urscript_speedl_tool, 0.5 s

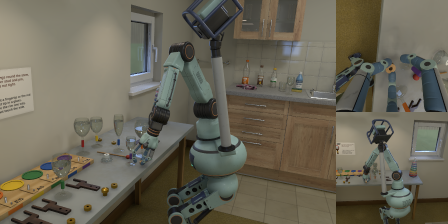R -107 577 1286, -34 94 -1, -72 -25 65, 28, tips 0 -9 148, 25 14 147, -24 15 146. Base. Camera 611, 1 24 97, 100 -4 0

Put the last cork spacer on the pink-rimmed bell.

speedl(in_tool([0.030, 0.048, -0.160, 0.12, 0.14, -0.51]), a=5)
rq_move(231)
set_thumb([0.000, 0.000, 0.000])
set_index([0.000, 0.000, 0.000])
set_middle([0.000, 0.000, 0.000])
set_base([0.000, 0.000, 0.000])
